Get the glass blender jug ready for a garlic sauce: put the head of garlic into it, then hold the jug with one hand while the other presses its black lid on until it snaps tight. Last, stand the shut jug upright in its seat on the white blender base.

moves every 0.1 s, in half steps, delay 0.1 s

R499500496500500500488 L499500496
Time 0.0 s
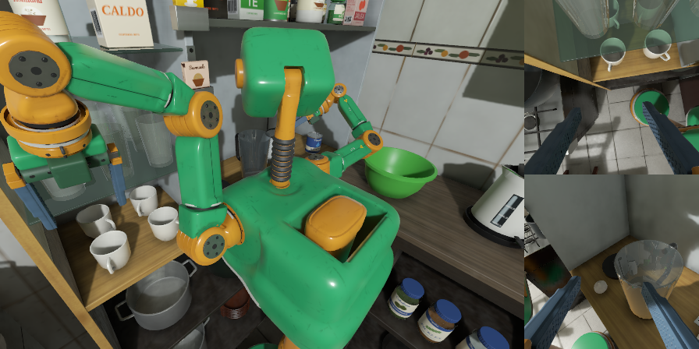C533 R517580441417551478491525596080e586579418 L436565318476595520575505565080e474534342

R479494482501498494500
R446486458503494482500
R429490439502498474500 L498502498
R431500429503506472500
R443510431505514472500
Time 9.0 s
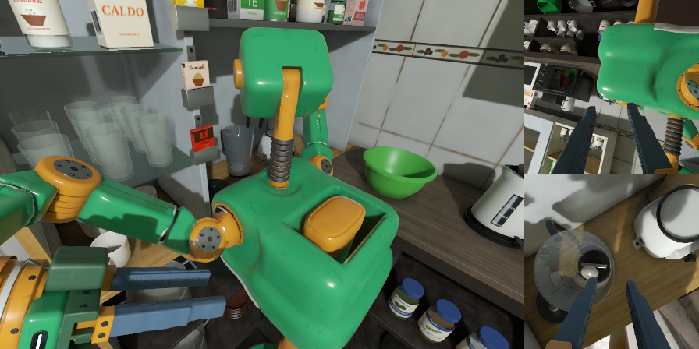C533 R496585463489597522598507517038e543553432 L490563287585538537450535579040e433553313

L508486510491480470500
L508486512491480470500
L504486511491482470500
L502484513489482470500
L504484515489482468500
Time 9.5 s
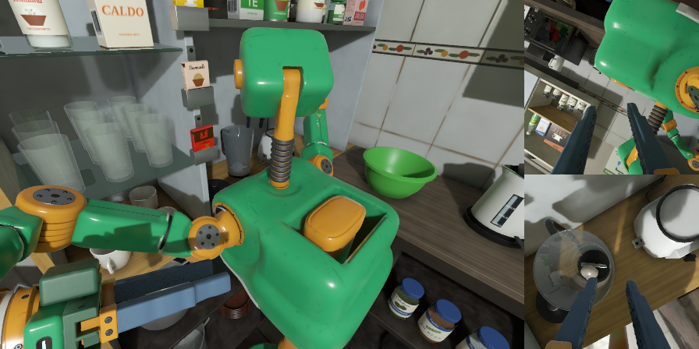C533 R496585463489597522598507517038e543553432 L491559290585517550450556566040e430562308

L504484515491482468500
L502488511492486476500
R504500499 L503494505
hold
hold
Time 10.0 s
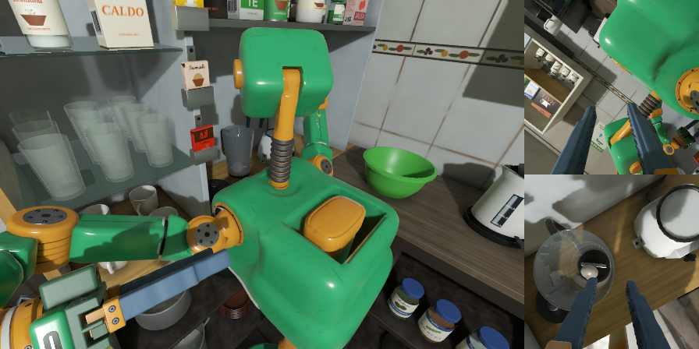C533 R496585463489597522598507517038e543553432 L491556293582505558455568558040e429566305

hold
hold
hold
R507498497 L507502497
hold
R504500499
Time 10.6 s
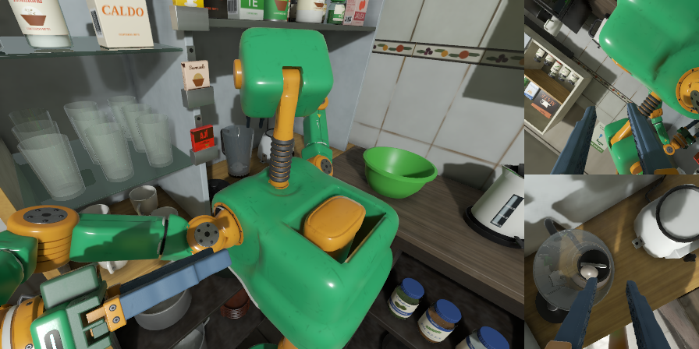C533 R496585463489597522598507517038e543553432 L491556293582505558455568558040e429566305

hold
hold
L502500498e498506498
Le494528487
Le491548482
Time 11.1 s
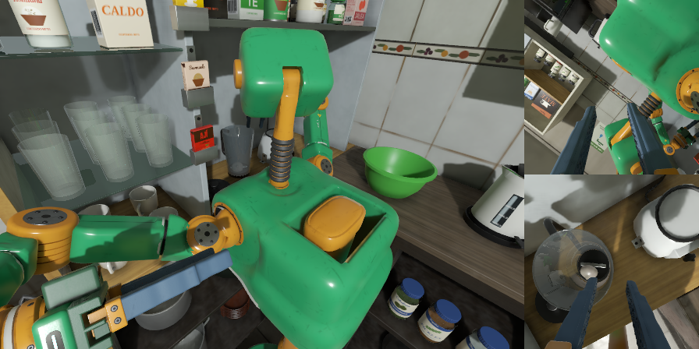C533 R496585463489597522598507517038e543553432 L491556293582505557455567558040e428566305

Le496548479
Le500544478
Le502544478
L504500499e503540480
Le508532477
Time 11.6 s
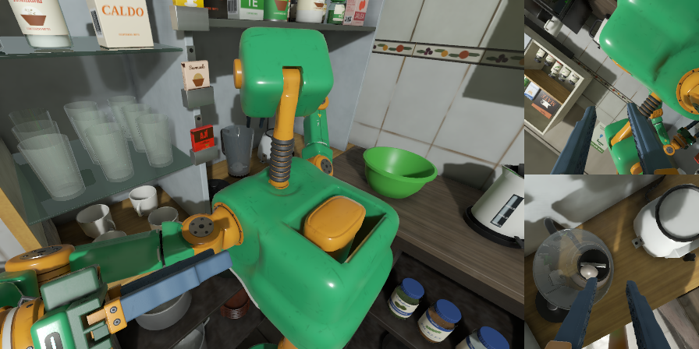C533 R496585463489597522598507517038e543553432 L491556293582505558455567558040e428581298

Le508530479
Re498502502 Le509530481
Le511524486
Re500502502 Le511522486
Le513522484
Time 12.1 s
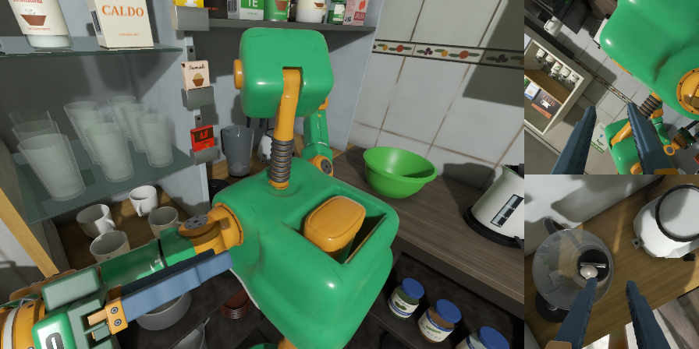C533 R496585463489597522598507517038e543553432 L491556293581505558454567558040e430587294

Le513518484
L504500499e510514488
Le513516486
Le513514486
Le512514488
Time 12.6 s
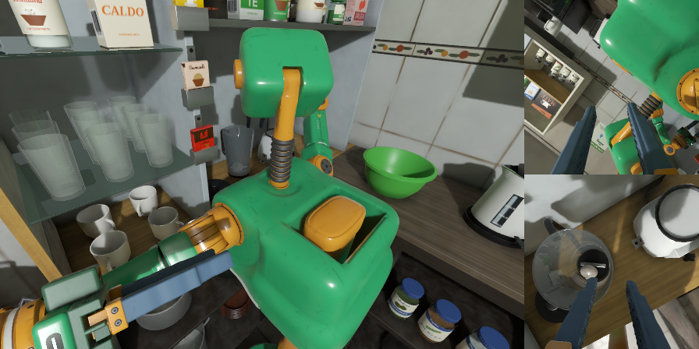C533 R496585463489597522598507517038e543554432 L491556293581505558454567558040e433592290

Le515512484
Le517516485
L504500499e517514485
L504500499498502500500e517514487
Le517512487
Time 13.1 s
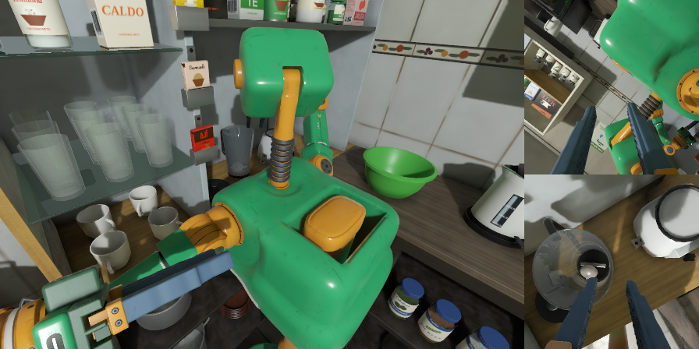C533 R496585463489597522598507517038e543553432 L491556293582505557455567558040e439596285

L502500500500500500500e519508483
Le521510483
hold
L504500499
hold
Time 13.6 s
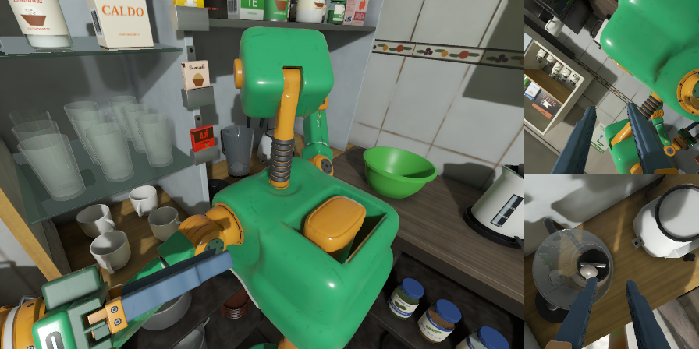C533 R496585463489597522598507517038e543553432 L491556293582505558455567558040e442598282

hold
R499528506488500498486 L483488538488510498500
R498556512478500498500 L466480577479520494500
R495566515482498499500 L461484597478522486500
R496562513492498499500 L460492601479516478500e509514497
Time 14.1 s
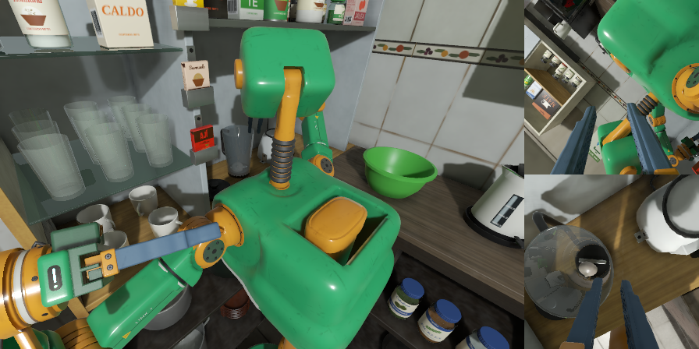C533 R496594465490599511598508517024e541558435 L485553306589507546466576555040e442599283

R499540506 L465504593483506471500
R503516496 L474510579485498469500
R505504493 L486508544491494480500
L496504513
hold
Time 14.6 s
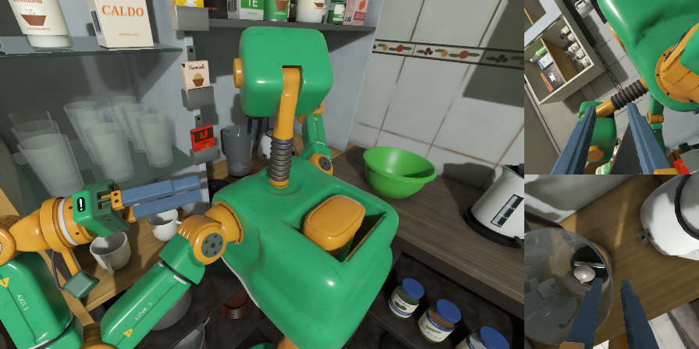C533 R495600465490599511598508517024e542560436 L478555322590494543484587547040e444603283

R500500500500500500476
hold
hold
hold
L503502505500498498500
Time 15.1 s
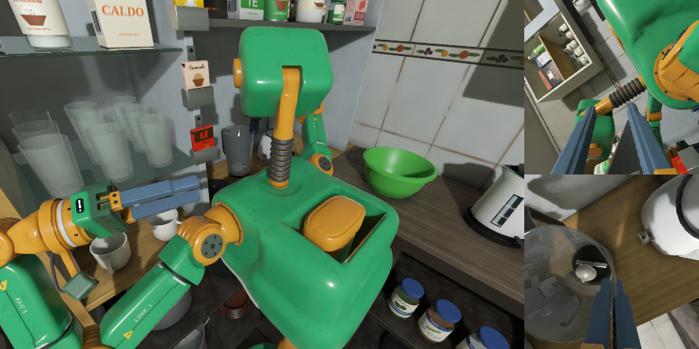C533 R495600465490599511598508517003e542560436 L478555323590494544483587547040e444603283

R504494501 L493510529494494487500
R504486501 L482518556488490476500
R508482499500488500500 L479526563483486471500e530526491
R513480498499474504500 L480530555480482472500e537526488
R515484495501468504500 L484534546480480474500e539524488
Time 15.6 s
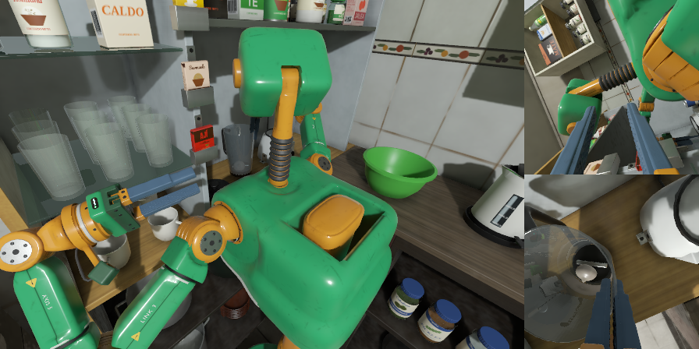C533 R496598466492599509597506524003e541559436 L473560335584482552497593538040e448608282

R517488495501468504500 L485538540478482476500e538520490
R515492496500468502500 L486544536474486477500e536512490
R511496498500468502500 L488548532471488479500e535506488
R509498497502468502500 L491550527469492478500e533500487
R509496495501468504500 L495552519467496480500e529496487
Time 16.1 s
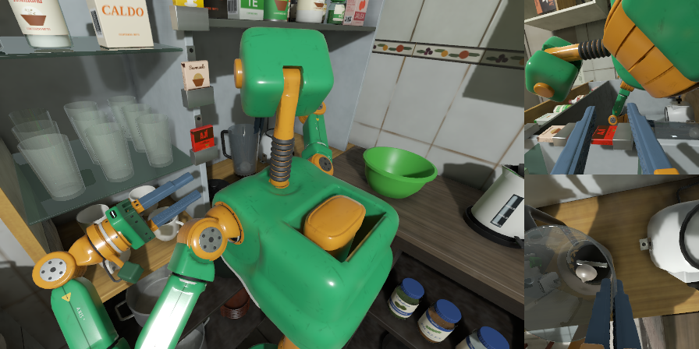C533 R500597466488599506583506555003e544560436 L469572346570477567518597515040e461613279

R509494493499468504500 L500552510467500480500e522492488
R510494492499468504500 L505550505467504480500e517500493
R508496491499468504500 L506546503469506480500e512506500
R506496491500468502500 L506544503471508479500e511498496
R506496491498468502500 L508542501472510477500e509496495
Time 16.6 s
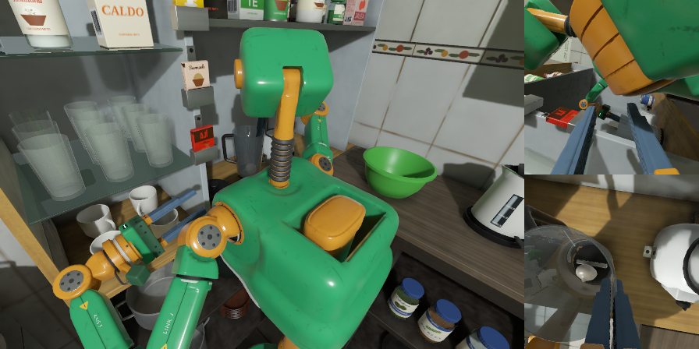C533 R502597465486599502564507577003e546561436 L470584349569481570536592489040e466614278

R506496491497468504500 L510540502474510477500e508506503
R506496489499468504500 L511538504476510476500e508508503
R504496489500468502500 L511536508478510472500e502500498
R504496487498468502500 L512534512480508472500e501496496
R505496485498468502500e501494496 L513536517481506470500e500498498
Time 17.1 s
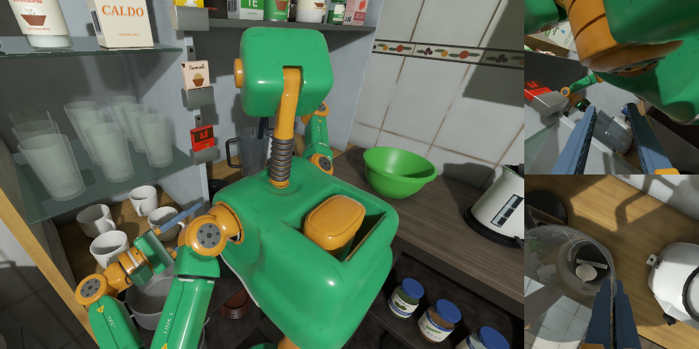C533 R503597463487599497533507594003e546562437 L473596352570477567558573464040e469614277

R503496484499468504500e505490495 L515538521479504470500
R503496484500468502500 L518538525478504472500
R505496485498474502500 L521540530477502472500
R502496488496482501500 L521542530476500474500
R501496492498492502500 L513526519484500485500
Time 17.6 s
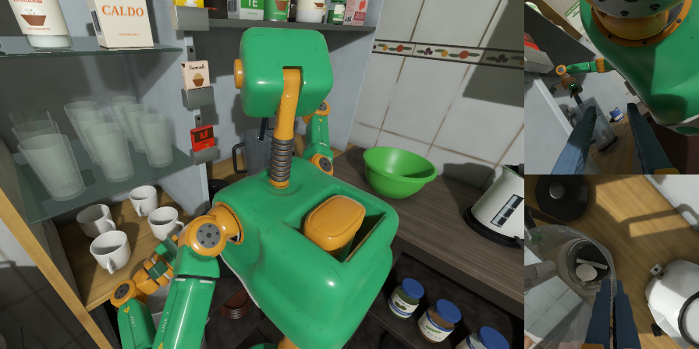C533 R503597461487599494509507599003e547561436 L477606359565470569573547451040e470615278

hold
R501496494498500502500 L501502496
hold
R501494492496500499500
hold
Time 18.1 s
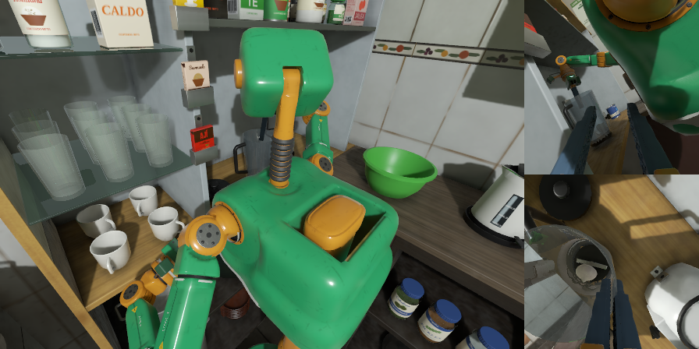C533 R503597460487599493507508599003e547561436 L479608361564471571575542449040e470616278

hold
R501498496
hold
L499500496
L497498495
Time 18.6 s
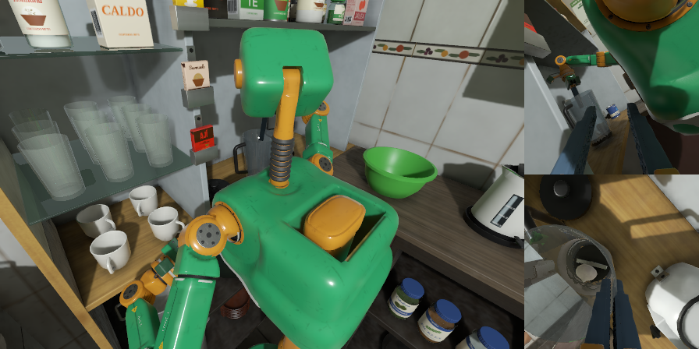C533 R503597461487599493507508599003e547561436 L479608361564471571575542449040e470616278

hold
hold
hold
R501502494
R501510494
R503510494
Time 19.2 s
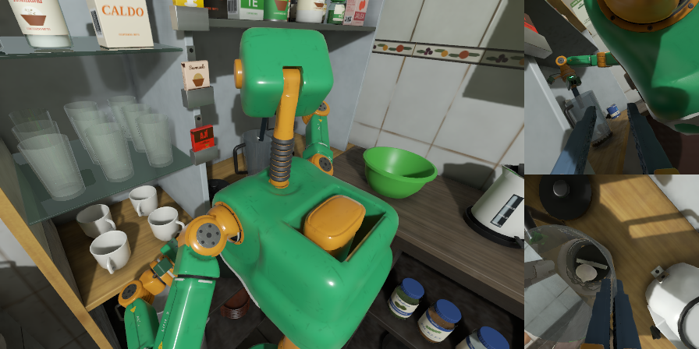C533 R503598460487599493507508599003e547561436 L478608361564471571575542449040e470616278

R503506494
R501502494
R501504494500498500527
R501502494
hold
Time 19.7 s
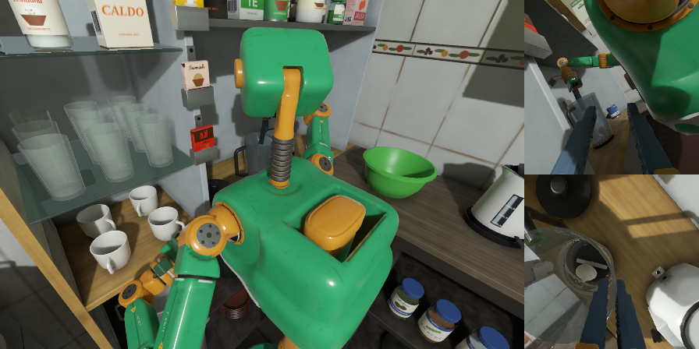C533 R504600460487599494506507600019e548562437 L478608361564471571575542449040e470616278

hold
R500494498
R504456501501502506500
R502420498502504511500e483454479
R468424484505512509500e466446472
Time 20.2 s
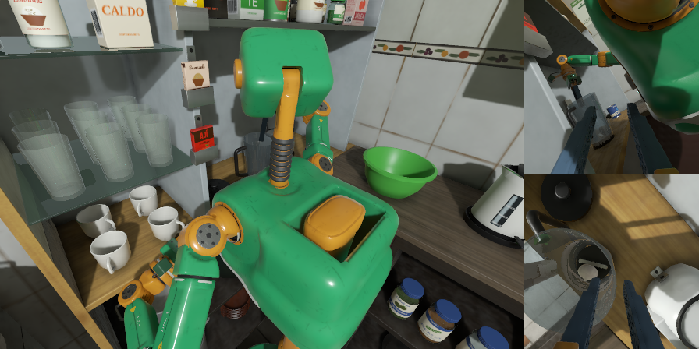C533 R504594461484599493507508599030e547561436 L478608361564471571575542449040e470616278

R429446467507522507524
R404474455507530505500
R401498450507534505500
R410524448507536507500
R420544444507536509500
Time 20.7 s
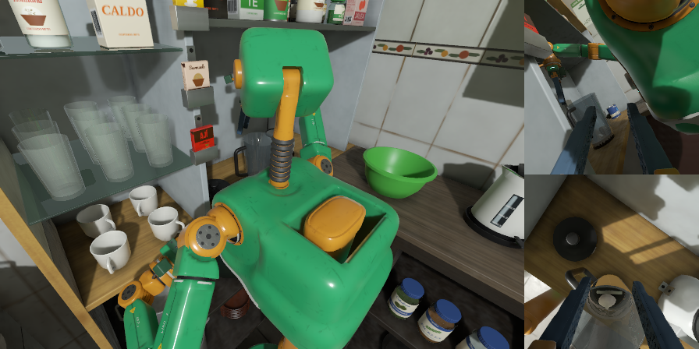C533 R481587449479598505534502594054e536551430 L478608360564471571575542449040e470616278

R435558440507532509500
R444568437507530509500e485494493
R452574437505530509500e479492490
R460578436505532509500e472492487
R474582437505532509500
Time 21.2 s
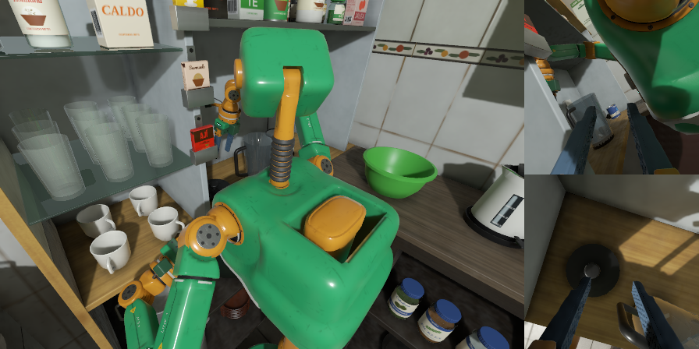C533 R466605433477595519560499580054e530549427 L478608360564471571575542449040e470616278

R490580439505530509500
R501550460501518506500
hold
hold
hold
